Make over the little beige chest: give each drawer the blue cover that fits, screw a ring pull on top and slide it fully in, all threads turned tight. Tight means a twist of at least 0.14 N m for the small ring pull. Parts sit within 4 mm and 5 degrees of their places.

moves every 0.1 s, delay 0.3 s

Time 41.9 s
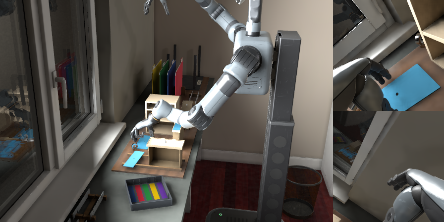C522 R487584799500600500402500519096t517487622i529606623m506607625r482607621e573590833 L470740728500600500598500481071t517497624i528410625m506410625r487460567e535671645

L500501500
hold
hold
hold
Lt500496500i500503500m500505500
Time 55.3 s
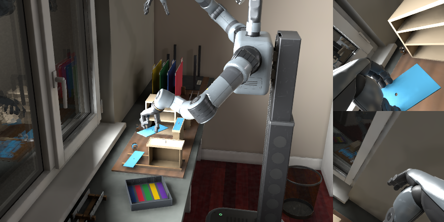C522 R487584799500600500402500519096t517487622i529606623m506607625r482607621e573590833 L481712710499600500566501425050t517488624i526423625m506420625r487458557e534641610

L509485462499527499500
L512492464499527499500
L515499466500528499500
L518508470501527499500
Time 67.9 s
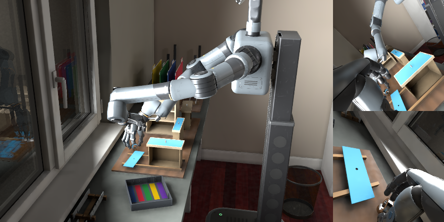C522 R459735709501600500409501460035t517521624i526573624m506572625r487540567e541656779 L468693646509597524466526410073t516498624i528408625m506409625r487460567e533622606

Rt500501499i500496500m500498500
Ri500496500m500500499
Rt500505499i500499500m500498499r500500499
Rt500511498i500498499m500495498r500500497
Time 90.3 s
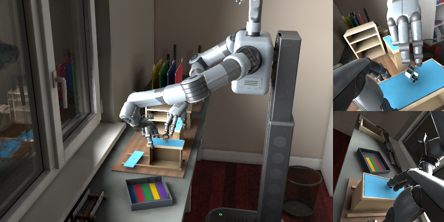C522 R512705688495600495434493426096t517490623i529604624m506604625r487540567e545654797 L484714674534594493481500402071t517497624i528410625m506410624r486457557e526628614

R504501496
R504500496
R503500495
R502500494
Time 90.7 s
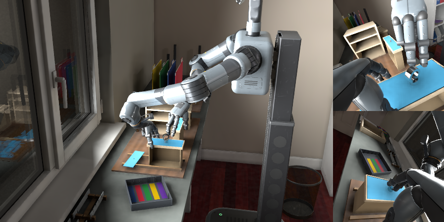C522 R514705686495600495434493426096t517490623i529604624m506604625r487540567e545655796 L484714674534594493481500402071t517497624i528410625m506410624r486457557e526628614

R501500494m500501499
R501500494e497499495
R500500495m500502499e497498495
R499500494e497499495
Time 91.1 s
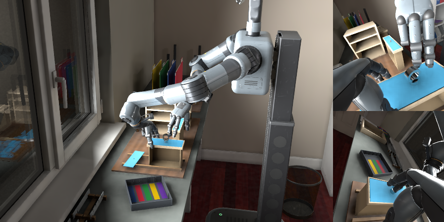C522 R515705684495600495434493426096t517490623i529604624m506603625r487540567e545656794 L484714674534594493481500402071t517497624i528410625m506410624r486457557e526628614

R498500494m500503500
R498500494
R497500495m500503500
R496500495
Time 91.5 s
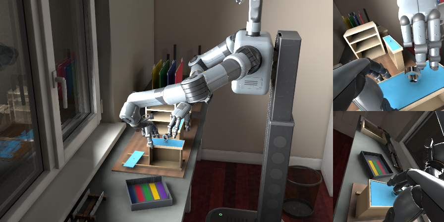C522 R515705681495600495434493426096t517490623i529604624m506603624r487540567e544655792 L485714674534594493481500402071t517497624i528410625m506410624r486457557e526628614

R496500496
R496500496
R495500497
R494500498
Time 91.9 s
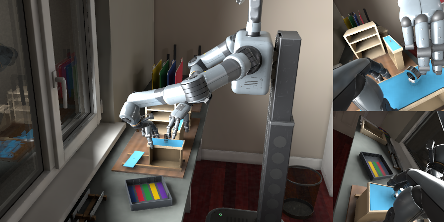C522 R514705679495600495434493426096t517490623i529604624m506604625r487540567e543655790 L484714674534594493481500402071t517497624i528410625m506410624r486457557e526628614

R494500498
R496500498
hold
hold
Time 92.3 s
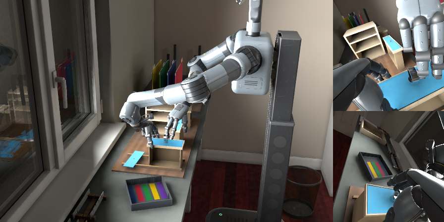C522 R512705678495600495434493426096t517490623i529604624m506605625r487540567e542655788 L484714674534594493481500402071t517497624i528410625m506410624r486457557e526628614

hold
R498500500
R496500500
R494500500m500499500
R494500500
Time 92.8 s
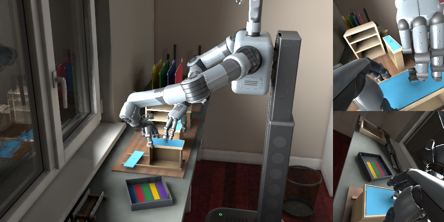C522 R511705678495600495434493425096t517490623i529604624m506605624r487540567e542655788 L484714674534594493481500402071t517497624i528410625m506410624r486457557e526628614

R494500501
R494500503
R494501504
R495501503
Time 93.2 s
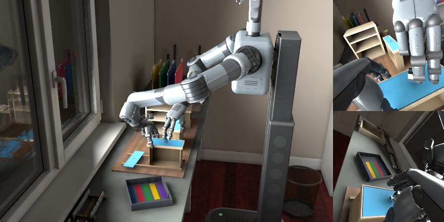C522 R509705678495600495434493425096t517490623i529604624m506605624r487540567e541654788 L484714674534594493481500402071t517497624i528410625m506410624r486457557e526628614

R495500503
R495500503m500499500
R496500504
R496500504
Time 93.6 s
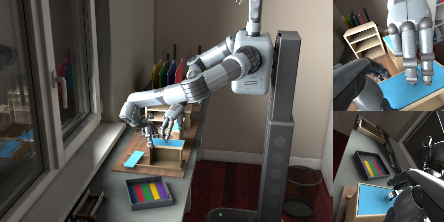C522 R506705679495600495434493426096t517490623i529604624m506605624r487540567e541653789 L484714674534594493481500402071t517497624i528410625m506410624r486457557e526628614

R496500504 Lt504460494m499520498
R496500504
R496500503
R496500503
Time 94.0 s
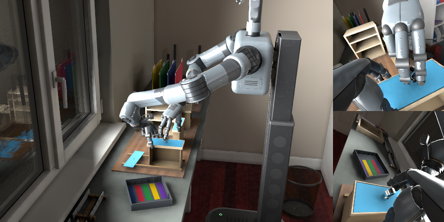C522 R504705681495600495434493426096t517490623i529604624m506604624r487540567e541653790 L484714674534594493481500402071t517497624i528410625m506410624r486457557e526628614

R496500504
R496500504
R496500504
R496500505i500499500
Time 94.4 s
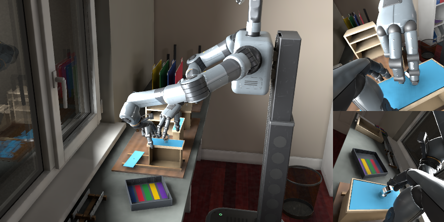C522 R503705682495600495434493426096t517490623i529604624m506604624r487540567e541652791 L484714674534594494481500402071t517497624i528410625m506410625r486457557e526628614

R497500506
R498500506i500498501
R499500506
R500501506i500497501
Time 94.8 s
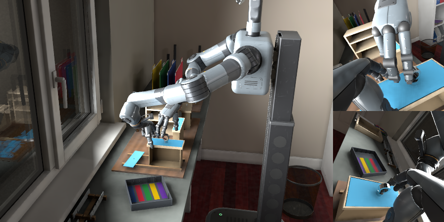C522 R501705685495600495434493426096t517490623i529605624m506604624r487540567e542652793 L484714674534594494481500402071t517497624i528410625m506410625r486457557e526628614

R501501506
R501500505e500496505
R501500505i500497501
R502500505
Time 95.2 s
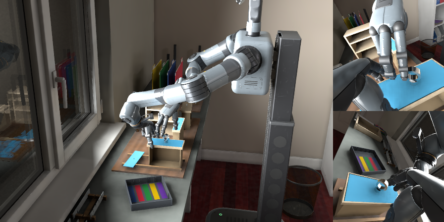C522 R501705687495600495434492426096t517490623i529604624m506604624r487540567e542651795 L484714674534594494481500402071t517497624i528410625m506410625r486457557e526628614

R504501505
R504500504
R504500504
R505500503i500499500
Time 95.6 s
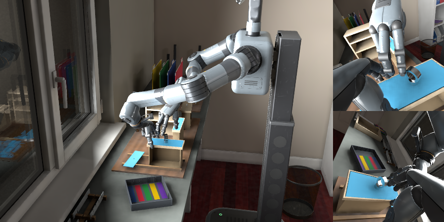C522 R502705689495600495433492426096t517490623i529603625m506604624r487540567e543651797 L484714674534594494481500402071t517497624i528410625m506410625r486457557e526628614

R505500502
R506500502i500501499
R506500501
R506500500i500501499
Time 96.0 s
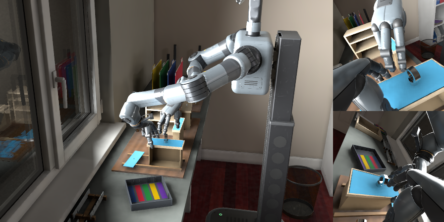C522 R504705691495600495433492426096t517490623i529601625m506604624r487540567e544651799 L484714674534594494481500402071t517497624i528410625m506410625r486457557e526628614

R505500500i500498501
R505500500i500496502
R506500499i499494502
R506500497i500496501
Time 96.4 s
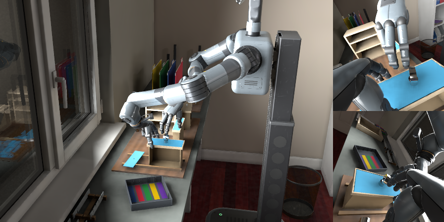C522 R506705691495600495433493426096t517490623i529602624m506604624r487540567e545651800 L484714674534594494481500402071t517497624i528410625m506410625r486457557e526628614

R504500497i500503499
R504500497i501506498
R504500496
R504500496i500503499
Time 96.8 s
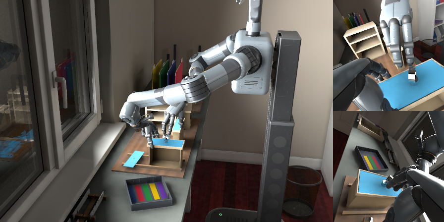C522 R509705690495600495434493426095t517490623i528598626m506604624r487540567e545652799 L484714674534594494481500402071t517497624i528410625m506410625r486457557e526628614

R504500497
R504500497
R504500496
R504500496
